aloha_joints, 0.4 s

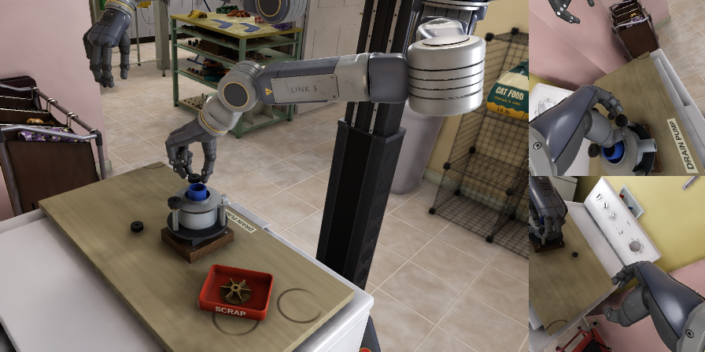R joints 80 93 -83 99 100 -60 -10, 484 -325 273, 0 0 -100, 88 47 0, 46, tips 15 17 124, 23 77 125, 6 77 125, -10 40 66, -22 39 59. L joints 22 88 -104 86 97 -40 -15, 476 -45 148, 0 1 -100, -27 96 0, 28, tips 15 -25 125, 24 -68 125, 7 -68 126, -10 -40 65, -22 -40 56. Torso joints 728. Base. Camera 913 550 567, -64 -59 -49, -71 70 7
[0.383, 1.537, -1.812, 1.510, 1.700, -0.696, -0.253, 0.29, 0.015, -0.025, 0.125, 0.024, -0.068, 0.125, 0.007, -0.068, 0.126, -0.010, -0.040, 0.065, -0.022, -0.040, 0.056, 1.396, 1.623, -1.443, 1.728, 1.746, -1.046, -0.170, 0.47, 0.015, 0.017, 0.124, 0.023, 0.077, 0.125, 0.006, 0.077, 0.125, -0.010, 0.040, 0.066, -0.022, 0.039, 0.059, 0.728, 0.000, 0.000, 0.000]

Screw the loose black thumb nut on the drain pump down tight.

[0.365, 1.526, -1.814, 1.684, 1.054, -0.811, 0.758, 0.29, 0.015, -0.025, 0.125, 0.024, -0.068, 0.125, 0.007, -0.068, 0.126, -0.010, -0.040, 0.066, -0.021, -0.040, 0.059, 1.395, 1.621, -1.436, 1.728, 1.743, -1.053, -0.168, 0.48, 0.015, 0.016, 0.124, 0.023, 0.077, 0.125, 0.006, 0.078, 0.125, -0.010, 0.040, 0.066, -0.021, 0.039, 0.059, 0.727, 0.000, 0.000, 0.000]
